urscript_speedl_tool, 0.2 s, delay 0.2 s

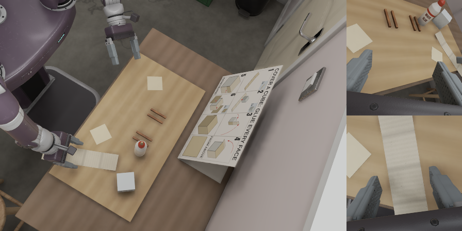R -175 1086 216, 46 89 -6, -13 1 -99, 74. L -15 1004 568, 30 50 -81, -75 -40 -53, 94. Base. Camera 1136, 15 93 33, 99 -16 0

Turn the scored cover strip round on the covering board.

speedl(in_tool([0.003, 0.000, 0.067, 0.00, 0.00, 0.00]), a=5) # right
rq_move(54) # right
speedl(in_tool([0.000, 0.000, 0.000, 0.00, 0.00, 0.00]), a=5) # left
rq_move(0) # left
set_base([0.000, 0.000, 0.00])
